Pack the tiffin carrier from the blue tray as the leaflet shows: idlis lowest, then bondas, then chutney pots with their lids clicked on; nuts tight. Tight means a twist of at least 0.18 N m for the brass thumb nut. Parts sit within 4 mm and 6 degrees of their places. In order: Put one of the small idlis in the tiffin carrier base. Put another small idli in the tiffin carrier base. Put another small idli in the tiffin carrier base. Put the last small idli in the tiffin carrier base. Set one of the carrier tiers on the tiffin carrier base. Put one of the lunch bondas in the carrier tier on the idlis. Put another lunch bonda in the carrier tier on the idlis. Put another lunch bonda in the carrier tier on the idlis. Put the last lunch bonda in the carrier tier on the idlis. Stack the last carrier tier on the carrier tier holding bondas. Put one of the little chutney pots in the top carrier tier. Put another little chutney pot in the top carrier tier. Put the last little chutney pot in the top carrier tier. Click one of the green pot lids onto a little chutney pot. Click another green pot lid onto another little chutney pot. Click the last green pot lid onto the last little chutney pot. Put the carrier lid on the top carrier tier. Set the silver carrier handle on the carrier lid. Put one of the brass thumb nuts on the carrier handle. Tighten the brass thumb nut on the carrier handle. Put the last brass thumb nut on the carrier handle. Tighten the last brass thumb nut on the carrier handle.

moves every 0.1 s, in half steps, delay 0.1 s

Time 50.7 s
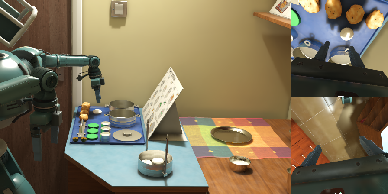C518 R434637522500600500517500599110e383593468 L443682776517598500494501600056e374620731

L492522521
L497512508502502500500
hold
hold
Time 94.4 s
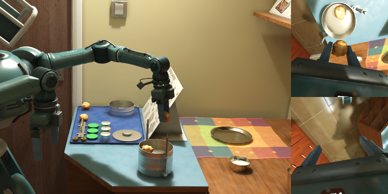C518 R434637522500600500517500599110e383593468 L527648625515599493540501592040e459594673

L507512493
hold
hold
hold
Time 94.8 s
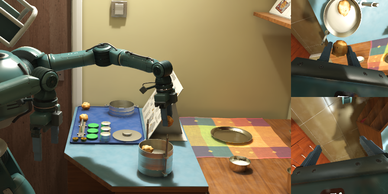C518 R434637522500600500517500599110e383593468 L529650624516599493539500592040e460595672

L500526502e500506502
L500558502e502518502
L500588500e504536502
L500602500e506548499
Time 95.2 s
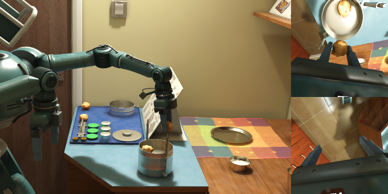C518 R434637522500600500517500599110e383593468 L529661624516599493539500592040e460599672

L500604500e504550498
L500594500e503546494
L500572500e503534494
L500552500
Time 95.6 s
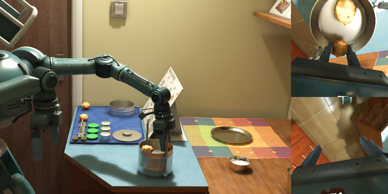C518 R434637522500600500517500599110e383593468 L529680624515599493539500592040e461609671

L500534500
L500524500
hold
L500502500
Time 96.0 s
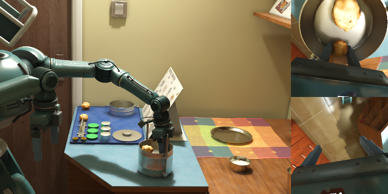C518 R434637522500600500517500599110e383592468 L529686624516598493539500592040e462612670

hold
hold
L500502500500500500510
hold
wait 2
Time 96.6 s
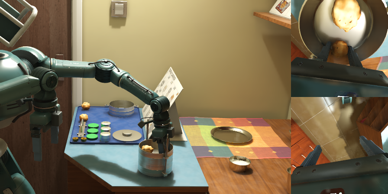C518 R434637522500600500517500599110e383592468 L529686624516598493539500592050e462612670

hold
hold
L500474500
L498446500
L495416507498496500500
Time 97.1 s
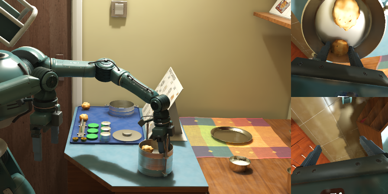C518 R434637522500600500517500599110e383592468 L529681624516598493539500592050e461609671

L488402516498494502500e490446531
L474398535497486504500e482440551
L460408549497480506500e475448563
L453416560497476508500e466454571
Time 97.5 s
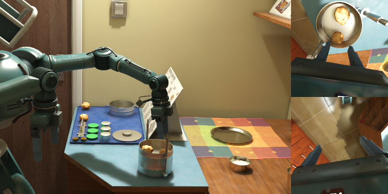C518 R434637522500600500517500599110e383593468 L523660630515599492530503595050e457598681

L448426567495476509500
L439452578495476509500
L434480587497476508500
L430500591497474510500
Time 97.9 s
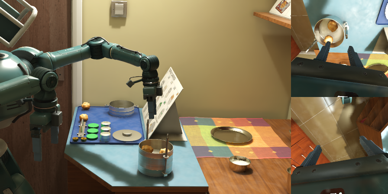C518 R434637522500600500517500599110e383593468 L511649646511599491513508599050e447593699

L428512591497474508500e435510582
L428522591497476508500
L430528589497476508500
L430532589497476510500
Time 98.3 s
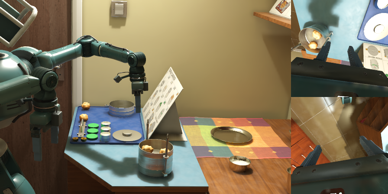C518 R434637522500600500517500599110e383593468 L495653665507599490494511599050e432597716

L430530589499476510500
L430530589499476508500
L430530587499476508500
L430530587499476508500
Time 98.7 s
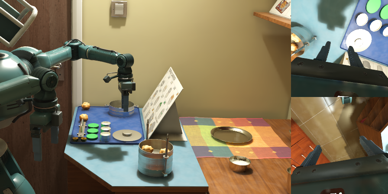C518 R434637522500600500517500599110e383593468 L480659683503599489476511596050e414605727

L430528587499476508500
L432528589499476508500
L430528589499476510500e411538515
L432528587499476510500e418540508
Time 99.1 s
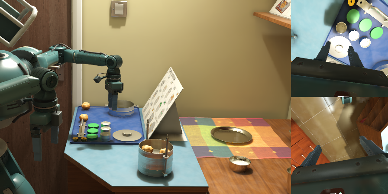C518 R434637522500600500517500599110e383593468 L465665702499599488458510590050e394613732

L432528587501476508500e424540501
L430530589501476508500
L430530587501476510500
L430528587501476510500
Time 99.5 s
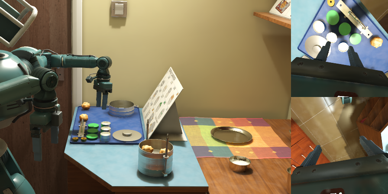C518 R434637522500600500517500599110e383593468 L450672720495599487442508581050e377620731

L432528587501476508500
L432528587501476508500e452514490
L434528585501478508500e458514489
L444530571503482508500e471508491
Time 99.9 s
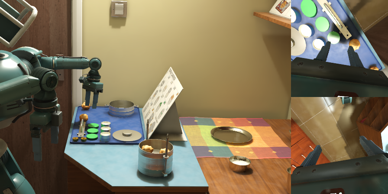C518 R434637522500600500517500599110e383593468 L435678738492599486429504570050e366623729

L456530556503484506500
L472528536502490504500
L484524520
L495514509500498502500
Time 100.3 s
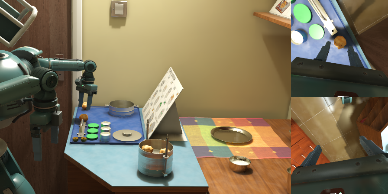C518 R434637522500600500517500599110e383593468 L428684747490599486423501564050e363623728

hold
hold
L500500498
L500504500500500500504
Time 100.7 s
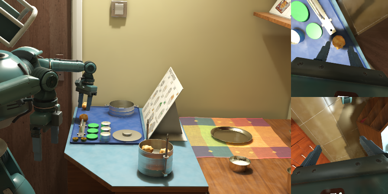C518 R434637522500600500517500599110e383593468 L428684747489598486423501564050e364623728

L500524500
L500546498
L500558498502502500500e506512499
L500556500
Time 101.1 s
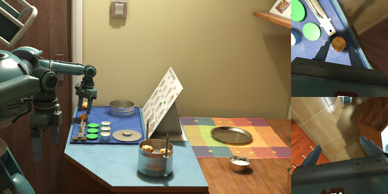C518 R434637522500600500517500599110e383593468 L427693747489598486423500564054e365624728

L500542500
L500528500
L500514500
hold
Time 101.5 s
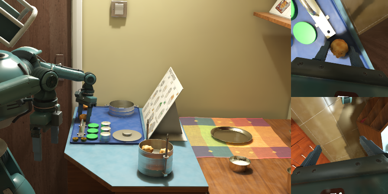C518 R434637522500600500517500599110e383593468 L428699747489599487423500564054e366625728

hold
L498500500500500500497
hold
L500500500500500500497
hold
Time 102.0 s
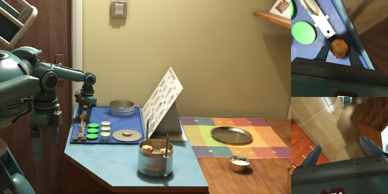C518 R434637522500600500517500599110e383593468 L427699747489599487423500564048e366625728

L500500500500500500497
hold
L500500500500500500497
hold
hold
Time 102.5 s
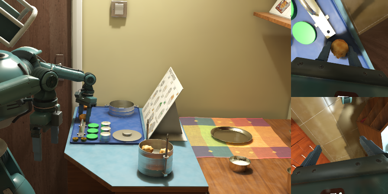C518 R434637522500600500517500599110e383593468 L427699747489599487423500564044e366625728

hold
L500500500500500500497
L500500500500500500496
L500500500500500500508
L500500500500500500508
hold
L500490500
L502466498
